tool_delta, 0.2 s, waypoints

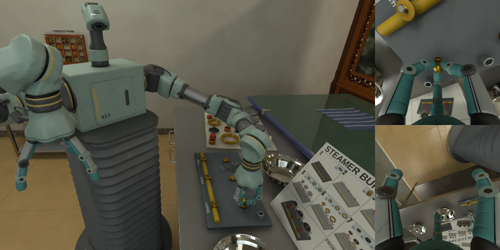R -274 324 410, 0 100 0, 72 0 69, 142, tips 0 -82 147, 71 41 147, -71 41 147. L 215 590 582, 0 100 0, -15 0 99, 11, tips 0 15 146, 11 -6 145, -11 -6 145. Base. Camera 641, 1 45 89, 100 -2 0

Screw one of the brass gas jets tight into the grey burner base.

R499499501 L502500502500499599489t500485492i488511492m513510492 B500500500
